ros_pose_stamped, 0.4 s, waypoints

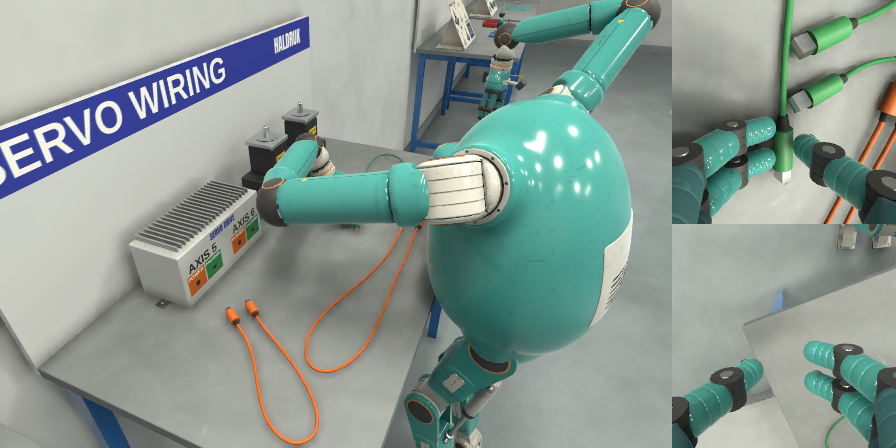R 267 -467 196, 1 1 -100, 0 100 1, 27, tips 0 -22 145, 12 21 147, -12 21 147. L 389 37 26, -42 -29 -86, -67 -54 51, 11, tips 0 15 145, 12 -14 147, -12 -13 147. Base. Camera -248 824 699, 55 -61 -57, -75 -66 0
right_pose: {position: {x: 0.2666, y: -0.4671, z: 0.1958}, orientation: {x: -0.001, y: 1.000, z: 0.004, w: 0.004}}
right_gripper: {position: 0.0266}
right_thumb: {thumb_x: 0.0000, thumb_y: -0.0225, thumb_z: 0.1454}
right_index: {index_x: 0.0115, index_y: 0.0212, index_z: 0.1466}
right_middle: {middle_x: -0.0115, middle_y: 0.0212, middle_z: 0.1466}
left_pose: {position: {x: 0.3890, y: 0.0367, z: 0.0263}, orientation: {x: 0.868, y: -0.420, z: -0.129, w: 0.230}}
left_gripper: {position: 0.0109}
left_thumb: {thumb_x: 0.0000, thumb_y: 0.0146, thumb_z: 0.1454}
left_index: {index_x: 0.0115, index_y: -0.0138, index_z: 0.1466}
left_middle: {middle_x: -0.0115, middle_y: -0.0131, middle_z: 0.1467}
base: {forward: 0.0000, left: 0.0000, turn_left: 0.000}

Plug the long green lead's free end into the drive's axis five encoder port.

right_pose: {position: {x: 0.2666, y: -0.4672, z: 0.1956}, orientation: {x: -0.001, y: 1.000, z: 0.004, w: 0.004}}
right_gripper: {position: 0.0265}
right_thumb: {thumb_x: 0.0000, thumb_y: -0.0224, thumb_z: 0.1454}
right_index: {index_x: 0.0115, index_y: 0.0212, index_z: 0.1469}
right_middle: {middle_x: -0.0115, middle_y: 0.0212, middle_z: 0.1469}
left_pose: {position: {x: 0.3874, y: 0.0365, z: 0.0252}, orientation: {x: 0.876, y: -0.424, z: -0.112, w: 0.200}}
left_gripper: {position: 0.0000}
left_thumb: {thumb_x: 0.0000, thumb_y: 0.0039, thumb_z: 0.1417}
left_index: {index_x: 0.0115, index_y: -0.0058, index_z: 0.1435}
left_middle: {middle_x: -0.0115, middle_y: -0.0045, middle_z: 0.1436}
base: {forward: 0.0001, left: -0.0001, turn_left: 0.000}
